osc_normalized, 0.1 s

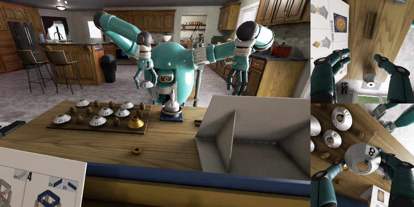R 383 -34 172, -1 1 -100, -78 63 1, 75, tips 0 -47 146, 12 45 147, -12 44 147. L 415 398 204, 0 -1 -100, -95 -30 0, 57, tips 0 37 146, 12 -37 147, -12 -37 147. Base. Camera 1119 260 423, -86 -28 -42, -31 95 0

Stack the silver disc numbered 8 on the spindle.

[-0.016, 0.143, 0.036, 0.007, -0.003, -0.013, 0.05, 0.000, 0.000, 0.000, 0.000, 0.000, 0.000, 0.000, 0.000, 0.000, 0.000, 0.000, 0.000, 0.000, 0.000, 0.000, 0.10, 0.000, 0.000, 0.000, 0.000, 0.000, 0.000, 0.000, 0.000, 0.000, 0.000, 0.000, 0.000]
